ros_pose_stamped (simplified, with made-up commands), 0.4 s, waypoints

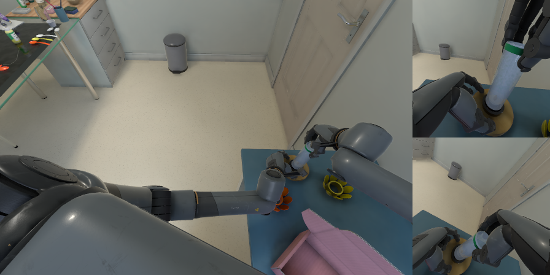R 569 -148 157, -1 0 -100, 97 26 -1, 33, tips 16 22 123, 26 72 125, 6 71 125, -14 65 121. L 553 -122 28, 38 -61 -69, -81 -58 6, 43, tips 18 -5 124, 27 -84 125, 6 -45 67, -13 -42 59. Base. Head 25 55. Camera 112 31 701, 52 24 -82, 42 -91 0
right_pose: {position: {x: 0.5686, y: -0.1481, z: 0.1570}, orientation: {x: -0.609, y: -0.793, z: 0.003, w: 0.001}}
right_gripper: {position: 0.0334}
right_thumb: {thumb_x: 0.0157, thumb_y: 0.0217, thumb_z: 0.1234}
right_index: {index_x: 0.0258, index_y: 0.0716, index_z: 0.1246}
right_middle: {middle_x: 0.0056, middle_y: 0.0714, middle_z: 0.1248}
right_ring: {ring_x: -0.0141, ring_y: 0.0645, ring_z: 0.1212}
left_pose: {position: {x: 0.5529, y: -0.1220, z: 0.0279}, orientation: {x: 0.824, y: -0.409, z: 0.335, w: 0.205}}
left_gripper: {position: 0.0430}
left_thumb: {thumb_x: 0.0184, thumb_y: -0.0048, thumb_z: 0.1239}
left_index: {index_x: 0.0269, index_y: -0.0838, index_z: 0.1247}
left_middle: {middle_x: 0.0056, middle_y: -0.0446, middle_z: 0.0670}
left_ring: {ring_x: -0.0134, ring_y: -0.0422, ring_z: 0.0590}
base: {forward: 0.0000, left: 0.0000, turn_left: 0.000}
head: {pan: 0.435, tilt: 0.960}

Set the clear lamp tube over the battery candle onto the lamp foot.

right_pose: {position: {x: 0.5716, y: -0.1485, z: 0.1569}, orientation: {x: -0.626, y: -0.780, z: 0.003, w: 0.001}}
right_gripper: {position: 0.0188}
right_thumb: {thumb_x: 0.0169, thumb_y: 0.0230, thumb_z: 0.1234}
right_index: {index_x: 0.0258, index_y: 0.0705, index_z: 0.1248}
right_middle: {middle_x: 0.0056, middle_y: 0.0699, middle_z: 0.1247}
right_ring: {ring_x: -0.0144, ring_y: 0.0645, ring_z: 0.1212}
left_pose: {position: {x: 0.5527, y: -0.1185, z: 0.0137}, orientation: {x: 0.832, y: -0.404, z: 0.319, w: 0.205}}
left_gripper: {position: 0.0269}
left_thumb: {thumb_x: 0.0167, thumb_y: -0.0117, thumb_z: 0.1240}
left_index: {index_x: 0.0260, index_y: -0.0781, index_z: 0.1248}
left_middle: {middle_x: 0.0056, middle_y: -0.0436, middle_z: 0.0669}
left_ring: {ring_x: -0.0133, ring_y: -0.0422, ring_z: 0.0589}
base: {forward: -0.0001, left: 0.0000, turn_left: -0.001}
head: {pan: 0.423, tilt: 0.961}
